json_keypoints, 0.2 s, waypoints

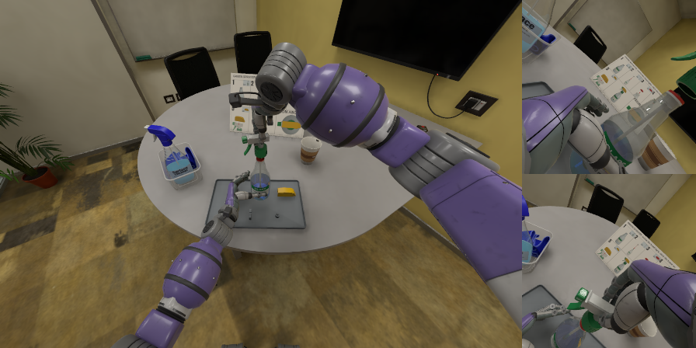R 572 1 289, 0 0 -100, 98 19 0, 13, tips 15 32 124, 23 60 126, 6 61 125, -10 42 56. L 558 23 90, 55 -82 -13, -83 -56 0, 96, tips 15 12 123, 21 -104 125, 4 -106 125, -13 -107 122. Base. Head 0 48. Camera 154 0 590, 67 0 -74, 0 -100 0
{"right": {"points": [571.9, 1.0, 408.9, 555.6, -2.3, 288.9, 587.9, 3.9, 288.8], "thumb": [15.2, 32.5, 124.4], "index": [23.3, 59.9, 125.6], "middle": [6.3, 60.9, 125.0], "ring": [-9.9, 42.0, 55.8]}, "left": {"points": [491.9, 121.7, 105.5, 510.1, -9.3, 89.6, 606.4, 55.4, 89.6], "thumb": [15.0, 11.9, 123.1], "index": [20.9, -103.6, 124.9], "middle": [3.8, -106.3, 125.4], "ring": [-12.8, -107.0, 121.5]}, "base": [0.0, 0.0, 0.000], "head": [0.000, 0.838]}

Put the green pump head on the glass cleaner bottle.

{"right": {"points": [571.9, 1.3, 408.9, 561.8, -0.9, 288.9, 581.7, 2.9, 288.9], "thumb": [16.9, 50.1, 118.7], "index": [21.6, 49.7, 121.9], "middle": [6.2, 53.8, 122.1], "ring": [-9.9, 42.1, 55.7]}, "left": {"points": [505.7, 100.5, 102.1, 524.3, -30.4, 85.6, 620.3, 34.6, 85.4], "thumb": [14.9, 12.2, 123.5], "index": [21.0, -105.6, 124.6], "middle": [3.7, -106.5, 125.3], "ring": [-13.0, -106.7, 121.4]}, "base": [-0.1, 0.1, 0.000]}
